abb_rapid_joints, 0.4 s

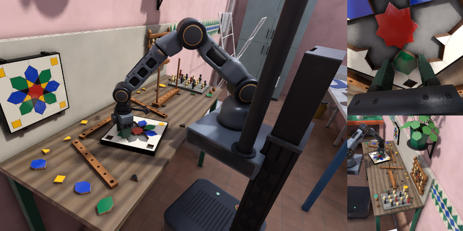R joints -46 46 95 0 38 153, 403 350 37, 0 0 -100, -96 29 0, 50. Torso joints 510. Base. Camera -200 799 561, 52 -69 -50, -76 -64 10
MoveAbsJ [-45.6,46.2,95.1,0.0,38.5,152.6], vmax, fine, tool0;
g_MoveTo 49.6;
Set_torso [510.0];
Set_base [0.0,0.0,0.0];

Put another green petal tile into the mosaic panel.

MoveAbsJ [-51.9,43.0,94.2,0.0,42.5,152.4], vmax, fine, tool0;
g_MoveTo 56.6;
